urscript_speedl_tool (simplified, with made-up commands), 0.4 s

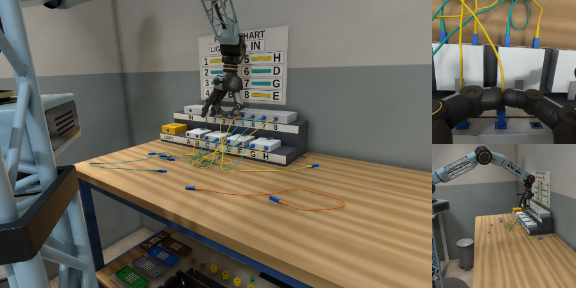R 34 200 1095, -12 99 -4, -79 -7 61, 0, tips 0 -12 158, 30 97 176, 0 8 160, -30 96 176. Base. Camera 347, -1 28 96, 100 4 0

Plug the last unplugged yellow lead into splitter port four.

speedl(in_tool([-0.030, 0.001, -0.005, 0.01, 0.00, -0.01]), a=5)
rq_move(255)
set_thumb([0.000, 0.000, 0.000])
set_index([0.000, 0.000, 0.000])
set_middle([0.000, 0.000, 0.000])
set_ring([0.000, 0.000, 0.000])
set_base([0.000, 0.000, 0.000])
